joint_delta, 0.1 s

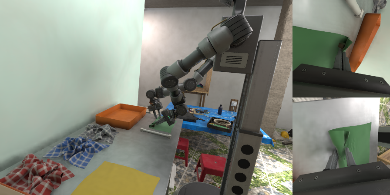R joints 30 -12 -12 45 7 -99 -83, 477 -101 20, -40 -3 -92, -91 -6 40, 25. L joints 54 -6 -132 78 -49 -80 94, 444 34 32, 79 4 -62, 62 5 79, 2. Torso joints 916. Base. Camera 143 1082 452, 35 -91 -21, -92 -38 8

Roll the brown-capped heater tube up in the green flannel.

R500500500499500500500497 L500500500500500500500498 B500500500
